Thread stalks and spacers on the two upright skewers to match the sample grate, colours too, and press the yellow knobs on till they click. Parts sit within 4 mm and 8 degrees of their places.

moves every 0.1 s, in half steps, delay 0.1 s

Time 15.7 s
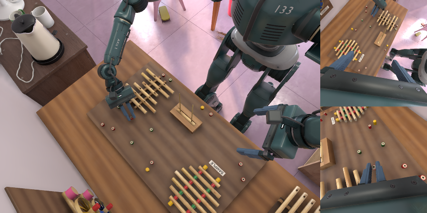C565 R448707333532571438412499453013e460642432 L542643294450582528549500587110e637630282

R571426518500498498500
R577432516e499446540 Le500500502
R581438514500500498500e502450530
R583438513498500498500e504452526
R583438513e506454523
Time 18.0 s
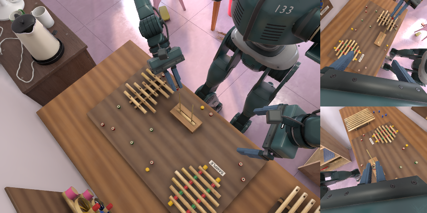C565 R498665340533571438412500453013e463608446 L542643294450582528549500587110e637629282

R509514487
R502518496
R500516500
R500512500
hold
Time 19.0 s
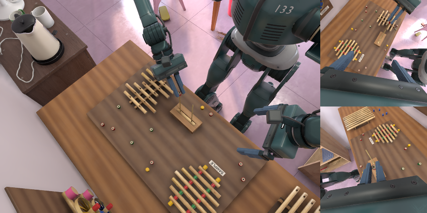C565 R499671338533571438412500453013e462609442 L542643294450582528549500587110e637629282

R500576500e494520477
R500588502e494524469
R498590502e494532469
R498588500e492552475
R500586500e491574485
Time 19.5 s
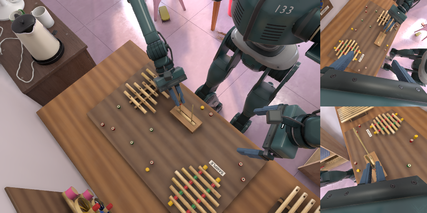C565 R499690338533571438412500453013e461615435 L542643294450582528549500587110e637629282

R500574500e492574497
R500562502e496558498
R500540500e498532496
R500524500
R500510500 L500500500
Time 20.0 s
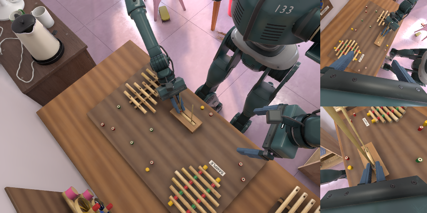C565 R499709338533571438412500453013e459631433 L542643294450582528549500587110e637629282

R500504500
hold
hold
R500500500500500500512 L500500500500500500460
L500500500500500500460
L500500500500500500460
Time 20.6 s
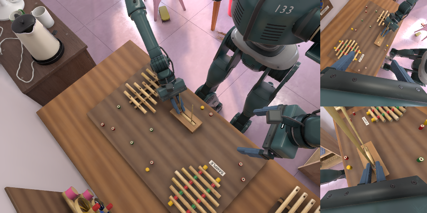C565 R499710338533571438412500453018e459632433 L542643294450582528549500587101e637629282

L500500500500500500460
L500500500500500500460
L500500500500500500460
L500500500500500500460
L500500500500500500464
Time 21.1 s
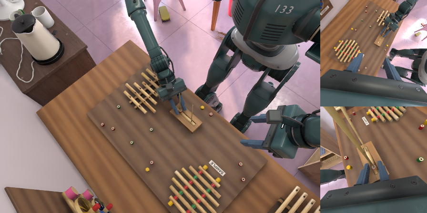C565 R499710338533571438412500453025e459632433 L542643294450582528549500587056e637629282

hold
hold
hold
hold
R500498502 L500502500
R497490508 L502512498502500502500
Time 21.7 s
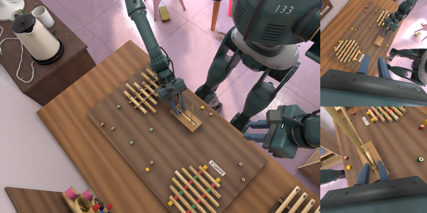C565 R499710338533571438412500453025e459632433 L542643294450582528549500587025e637629282

R493478517 L506528496504498506500
R485466541502498502500 L513554493507496513500
R477460566506498502500 L517578489509494515500
R469458582508500503500 L521592488507490513500
R465456586508500505500 L523598486503488508500
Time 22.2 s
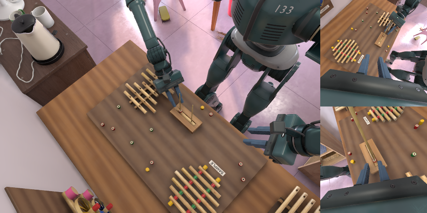C565 R496703346532573439412500453025e459629444 L544654292443577530546500589025e647633285

R462448577508500505500 L524602482502488504500
R459438565508502505500 L524604482500488502500
R456424549510502503500 L524604482500488502500
R455414535510502503500e520476546 L522602482500488502500
R454408522508504503500e517470533 L520604481502490502500
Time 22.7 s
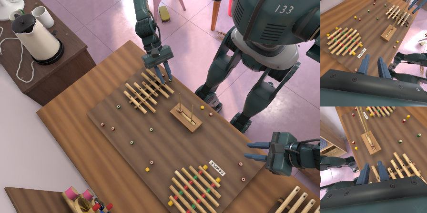C565 R485688365528578444411499454025e465625468 L550681288437573524536501593025e658636292

R455406516506504502500 L517600483502492502500
R455406514506504502500 L513586487502492502500
R455412514504504502500 L507570492500494502500
R461426517 L500548496
R466442519 L498530500
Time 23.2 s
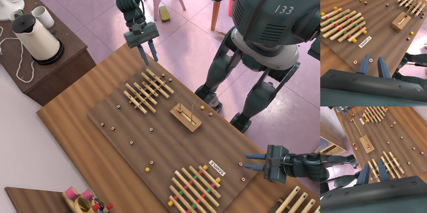C565 R473663370524582447410499457025e468619474 L554706284433572520529501596025e658639292

R476462518
R485478513 L500504500
R494490506
hold
hold
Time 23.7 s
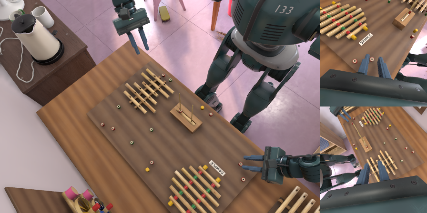C565 R467653374524582447410499457025e470618477 L554710284433572520529501596025e657641292

hold
hold
L496512500500500502500
L492526499
L490534501500498502500
L492532501
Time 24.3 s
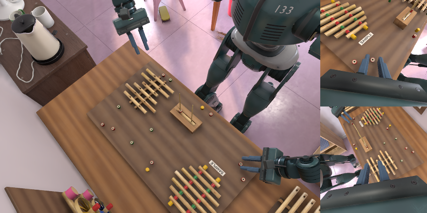C565 R467653374524582447410499457025e470618477 L553713284433571519529501596025e656642291

L494524504e485506493
L494514502
L496506500
hold
hold
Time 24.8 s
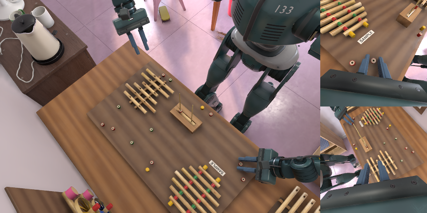C565 R467653374524582447410499457025e470618477 L551718284432571519528501596025e653644290

hold
L500500500500500500475
hold
hold
hold
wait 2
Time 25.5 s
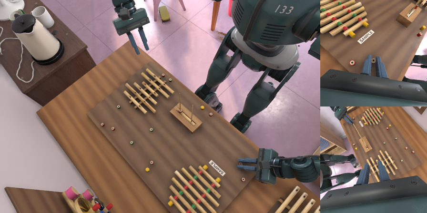C565 R467653374524582447410499457025e470618477 L551718284432571519528501596013e653644290

L500498500
L502494500
L502488500
L504482500
L499466508
L490444521
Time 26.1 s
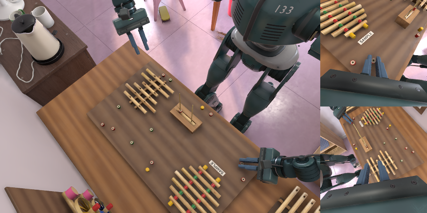C565 R467653374524582447410499457025e470618477 L552715284432571519528501596013e654643290

L475430536
L460426551
L447430560
L439436565502500502500
L433440565
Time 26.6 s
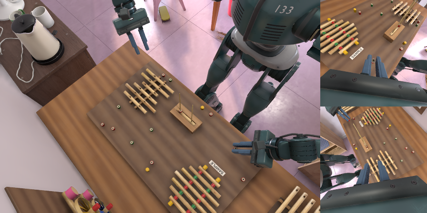C565 R468653374524582447410499457025e470618477 L544698295432571519528502596013e653640289

L431442563
L433440561
L435436559
L439430555e418492477
L444428554
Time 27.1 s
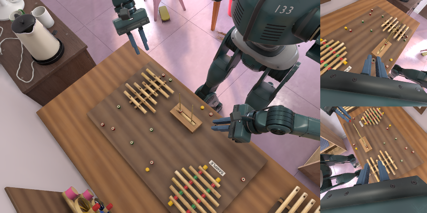C565 R468653374524582448410499457025e470618477 L524680313431570520528500596013e636644283

L450434548500502500500
L457444541
L468462530
L480482521
L489494511500500500500
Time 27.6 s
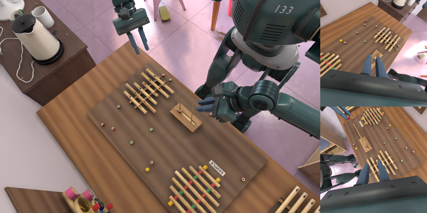C565 R467653374524582447410499457025e470618477 L512665324432570521529500596013e617640279

hold
hold
L500500500
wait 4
L492500505
L483502511500500498500
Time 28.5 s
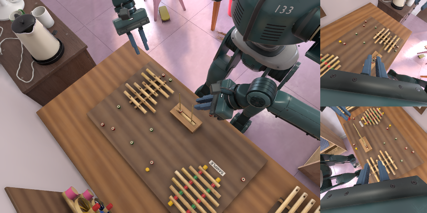C565 R467653374524582447410499457025e470618477 L511665325432570521529500596013e614640279

L479504512
L479508512
L487514509
L496520502
L500516500
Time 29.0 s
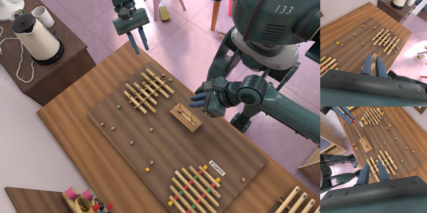C565 R467653374524582447409499457025e470618477 L507667328432571521529500596013e608641280

L500510500
L500504500
L500502500
hold
hold
L500514500
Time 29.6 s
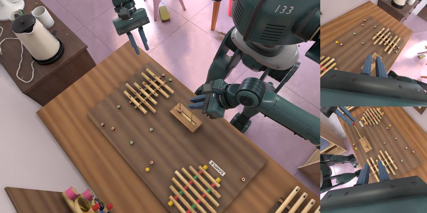C565 R467653374524582447410499457025e470618477 L507669328432571521529500596013e608642280

L500532500
L500558500e508522503
L500576500e508528505
L500586500
L502588500
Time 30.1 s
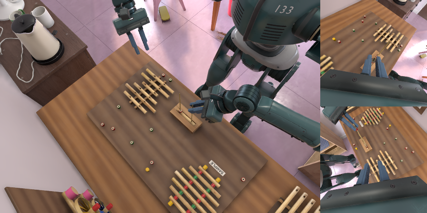C565 R467653374524582447410499457025e470618477 L507681328432571521529500596013e610647280

L502590500
L500586502
L500574500
L500562500
L500542500e502516506
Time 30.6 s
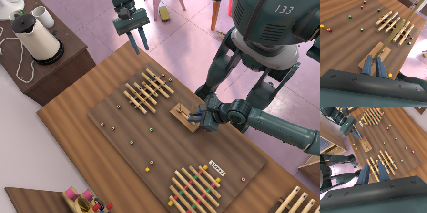C565 R467653374524582447410499457025e470618477 L507703328432571521529500596013e611658284

L500526500e502508502
L500510500e500502500
hold
hold
hold
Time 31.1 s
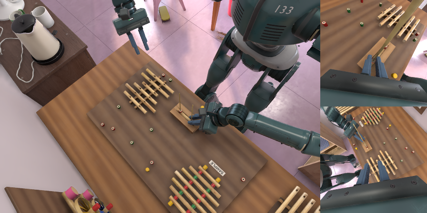C565 R467653374524582447410499457025e470618477 L507710328432571521529500596013e611661285

L500500500
R500500500500500500495 L500500500500500500512
hold
hold
hold
R498506500 L504494498
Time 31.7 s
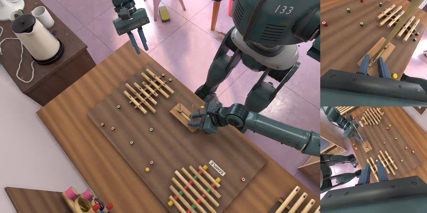C565 R467653374524582447410499457020e470618477 L507710328432571521529500596025e611661285

R492518501500496500500 L512484497
R484540501500490500500 L533472493500502500500
R476564500498486500500 L561462485500506500500
R470584500496484498500 L582458478500510498500
R464592499494484496500e489518485 L592458473498512496500
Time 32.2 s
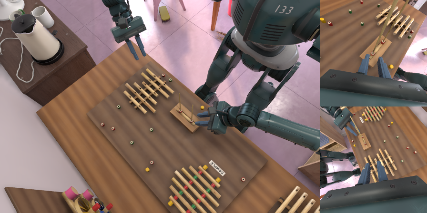C565 R463664374528581449413499451020e469621475 L516703326433571522532500595025e619656283

R464596499492486495500e488516479 L589454467498514496500
R466598499490486495500 L577446460498514496500
R470600498490484495500 L562434453498512496500
R472596498490484495500 L542422447498510496500
R478588498492486495500 L525412444498510494500
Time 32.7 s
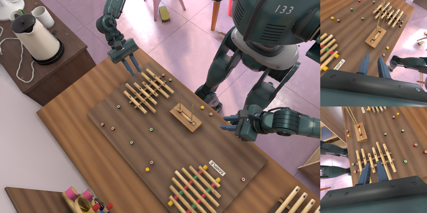C565 R455690373540575448421500438020e465627469 L537688315438574527542501591025e642641284

R484578497494488496500 L511408443498508494500
R490558495494490498500 L502408444498506494500
R498538496 L498408444496504494500e485470491
R500518498 L500416450496504494500
R500506498500500500500 L503430456495502492500
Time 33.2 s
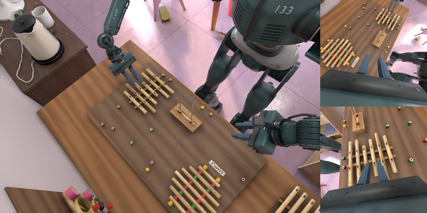C565 R452706372547571448427499432020e462636460 L539664300444577529547501588025e645633285

L507448466495502492500
R500500500 L506466478
L505482488498500498500
L502494496
hold
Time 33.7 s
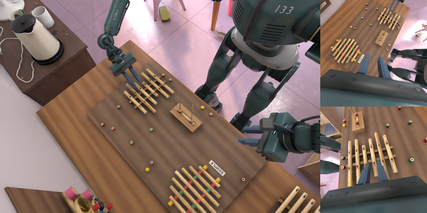C565 R452706372547571448427499432020e462636459 L541653294448581528548501588025e641630283

hold
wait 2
R504512496
R507524492
R509532491502500500500
R509532491
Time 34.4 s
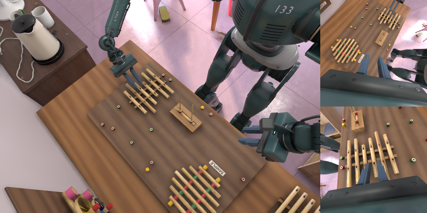C565 R453709371547571448427499432020e462637458 L541653294448581528548501588025e641630283

R507526492e495506482
R504516494
hold
hold
hold
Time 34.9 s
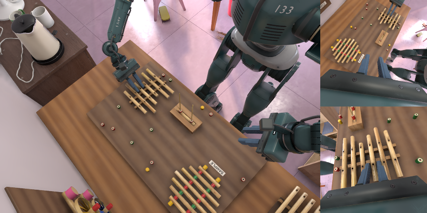C565 R454714370547572449427500432020e461639455 L541653294448581528548501588025e641630283

R500500500500500500480
hold
hold
hold
hold
R500496500
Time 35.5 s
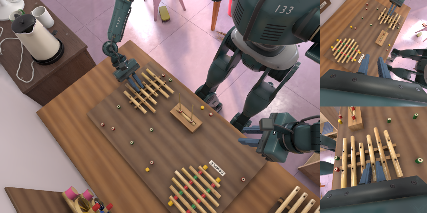C565 R454714370547572449427499432013e461639455 L541653294448581528548501588025e641630283

R500490500
R502482500
R512464497500498500500
R529442494500496500500
R549428492
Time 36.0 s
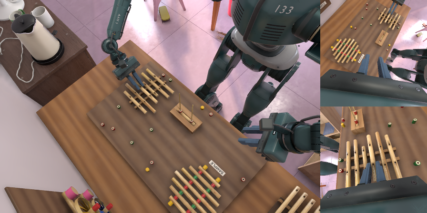C565 R456708369547572449427499431013e461637457 L541653294448581528548501588025e641630283

R565428491502496500500
R575430490
R579434488500498500500
R581434486500500500500e507466515
R580434482
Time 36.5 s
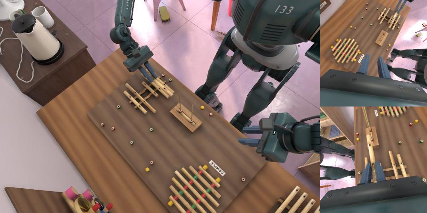C565 R474690367548573451429499430013e463629464 L541653294448581528548501588025e641630283

R576434472500502500500
R569434461
R562436449498502498500
R553442438498502498500
R543452437
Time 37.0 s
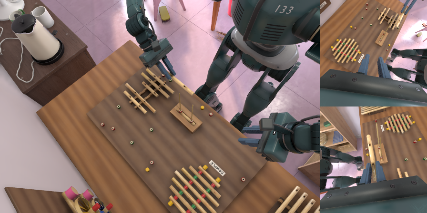C565 R493673357547573450428499431013e463620461 L541653294448581528548501588025e641630283

R533464442e495470441
R520480455498502498500e497478458
R512494473
R505502486
hold
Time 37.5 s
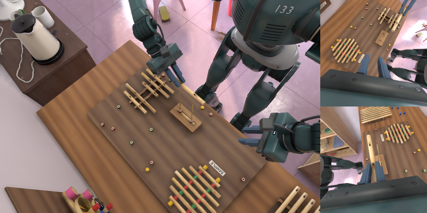C565 R500666346547572449427500432013e462613447 L541653294448581528548501588025e641630283

hold
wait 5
R497500492
R493500481
R492502473
R490504473
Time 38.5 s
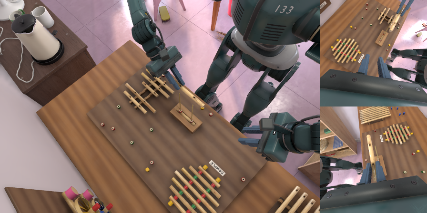C565 R499666343547572449427500432013e461614445 L541653294448581528548501588025e641630283

R493510483
R499516492
R500516498
R500510500
R498506500
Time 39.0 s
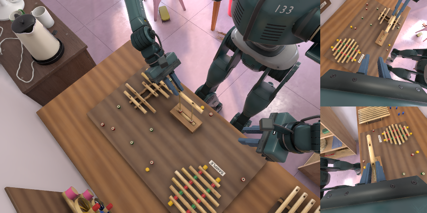C565 R498669340547572449427500432013e461615441 L541653294448581528548501588025e641630283

hold
R500500500
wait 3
R500512500
R500528500
R500554500
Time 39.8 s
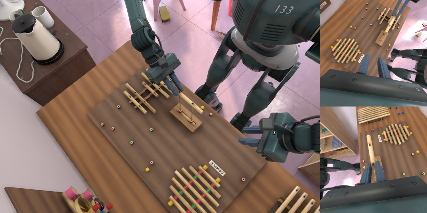C565 R498671340547572449427500432013e461616441 L541653294448581528548501588025e641630283

R500572500
R500582500e495532486
R500584500e498530480
R500582500e497536482
R500580500
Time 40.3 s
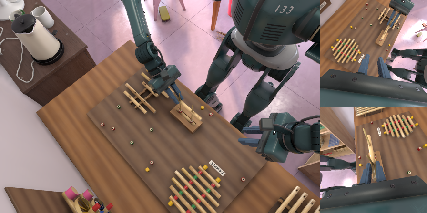C565 R498689339548572449427500432013e460624437 L541653294448581528548501588025e641630283

R500568500
R500556502
R500538502
R498524500
hold
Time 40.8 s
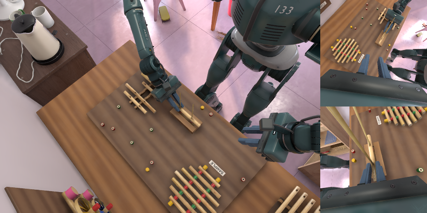C565 R498706339548572449427500432013e459633434 L541653294448581528548501588025e641630283

R500502500
hold
hold
hold
R500500500500500500512
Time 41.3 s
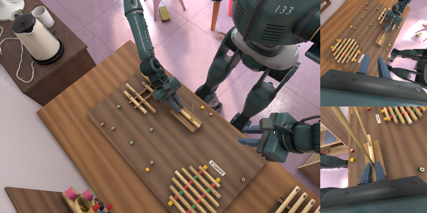C565 R498707339547572449427500432013e459634434 L541653294448581528548501588025e641630283

hold
hold
hold
R500498502
R496488506
R487476513
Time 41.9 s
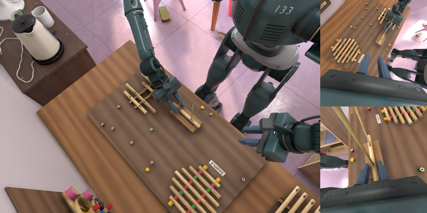C565 R498707340547572449427500432025e459634434 L541653294448581528548501588025e641630283

R468468528
R451464538
R441472533500502502500
R438482517502506502500
R439490489502512502500
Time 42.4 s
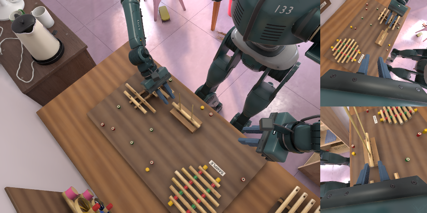C565 R487699347546572448426499433025e459632444 L541653294448581528548501588025e641630283

R437492461502518502500e498492470
R433498436502524502500e498492450
R428504420502530500500e499500432
R424512418500532500500
R420518419498532500500
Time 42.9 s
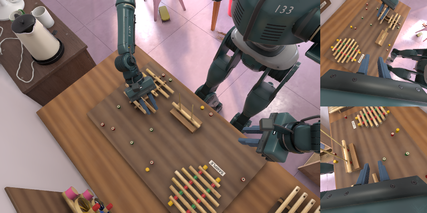C565 R469698332535573441414500449025e459631437 L541653294448581528548501588025e641630283

R418526423498532500500
R421528428498530500500
R433530438498526500500
R447532454496520502500
R466528469498514502500
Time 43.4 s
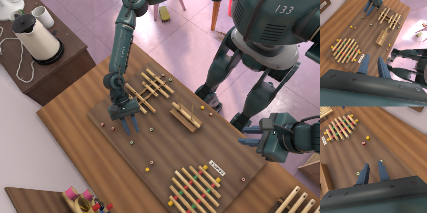C565 R451704315520572434404500471025e462639419 L541653294448581528548501588025e641630283

R483520483
R495510492
R500506498498502500500
hold
R500500502500500500500
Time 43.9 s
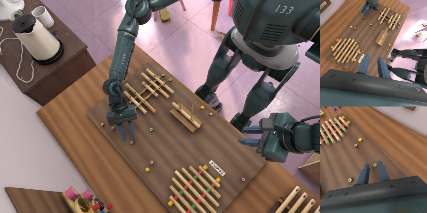C565 R447709310516571431403500478025e465643413 L541653294448581528548501588025e641630283

hold
hold
hold
R500512494
R501524488
R503534486
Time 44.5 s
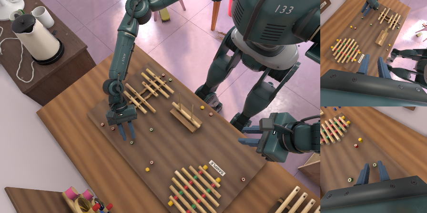C565 R446709310516571431403500477025e465644413 L541653294448581528548501588025e641630283

R503532486
R503526490
R503516492
hold
hold
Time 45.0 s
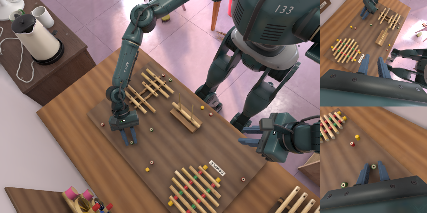C565 R447717307516571432403500477025e468650408 L541653294448581528548501588025e641630283

hold
hold
R498500500500500500475
hold
hold
hold
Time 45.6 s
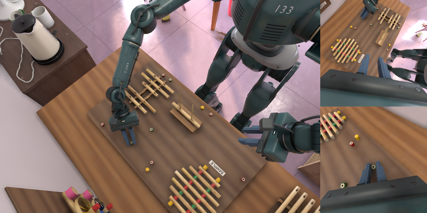C565 R447717307516571432403500477013e468650408 L541653294448581528548501588025e641630283

hold
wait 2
R502498500
R502494502
R500486506
R503474510
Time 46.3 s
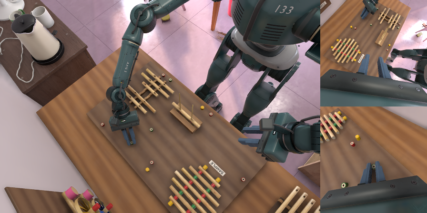C565 R447716307516571432403500477012e468649408 L541653294448581528548501588025e641630283

R518454522
R534434531e470424548
R551424536e474408552 Le500498500
R563424537
R571428538
